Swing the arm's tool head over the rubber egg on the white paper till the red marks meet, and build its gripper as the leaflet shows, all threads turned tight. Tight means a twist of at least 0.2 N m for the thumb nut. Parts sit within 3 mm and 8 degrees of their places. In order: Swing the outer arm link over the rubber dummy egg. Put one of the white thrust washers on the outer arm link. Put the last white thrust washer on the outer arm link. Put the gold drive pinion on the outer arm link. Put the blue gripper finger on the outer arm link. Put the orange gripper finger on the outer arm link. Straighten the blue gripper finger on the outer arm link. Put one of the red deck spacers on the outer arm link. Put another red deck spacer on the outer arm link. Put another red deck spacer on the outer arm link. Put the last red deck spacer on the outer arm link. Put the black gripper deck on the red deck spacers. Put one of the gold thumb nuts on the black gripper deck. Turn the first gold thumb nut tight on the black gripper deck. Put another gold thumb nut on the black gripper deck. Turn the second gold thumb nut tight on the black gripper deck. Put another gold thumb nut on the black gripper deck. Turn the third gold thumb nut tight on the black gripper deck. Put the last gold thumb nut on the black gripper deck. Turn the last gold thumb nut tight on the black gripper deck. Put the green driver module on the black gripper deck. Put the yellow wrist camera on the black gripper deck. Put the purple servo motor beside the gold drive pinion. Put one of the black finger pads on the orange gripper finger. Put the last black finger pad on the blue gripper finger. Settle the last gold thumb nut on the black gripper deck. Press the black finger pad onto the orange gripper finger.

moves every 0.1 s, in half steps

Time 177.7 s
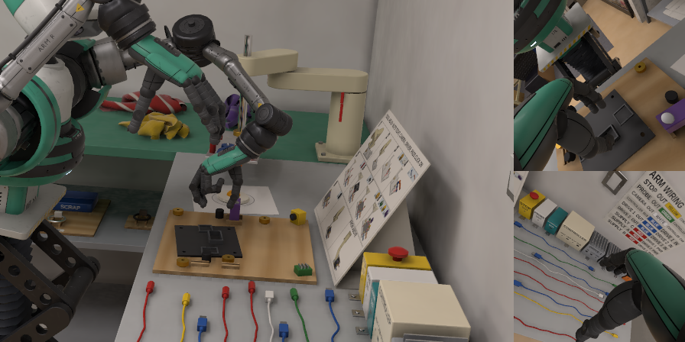C518 R481582540500600500600500494096t515488623i521606624m504606625r487607622l472604602e401595536 L495656673500600500600500497042t515482624i524425626m507425625r490460566l479461559e474582731

L502520457498468499500
L502526470498480499500
L500528482498490499500
L501520493
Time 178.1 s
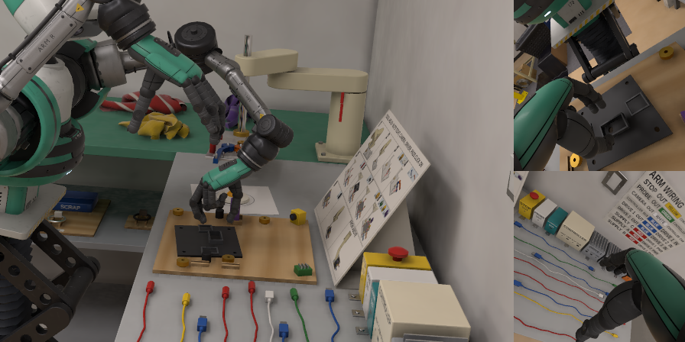C518 R481582540500600500600500494096t515488623i521606624m504606625r487607622l472604602e401595536 L495661666500600500599500514042t515482624i524425626m507425625r490460566l479461559e476585728

hold
hold
L500498500
L500500500
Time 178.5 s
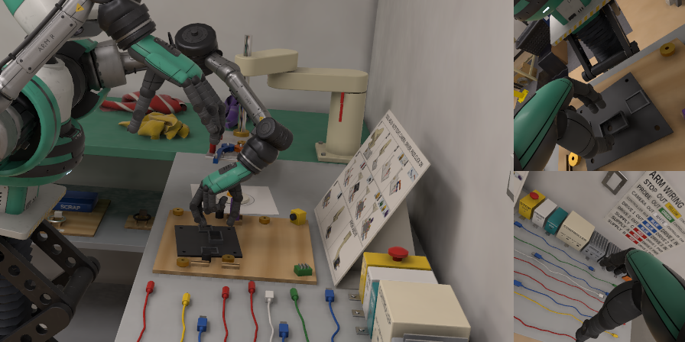C518 R481582540500600500600500494096t515488623i521606624m504606625r487607622l472604602e401595536 L495662666500600500599500514042t515482624i524425626m507425625r490460566l479461559e476586728

L499514502500502500500
L499528504501502498500
L500534503
L500530500
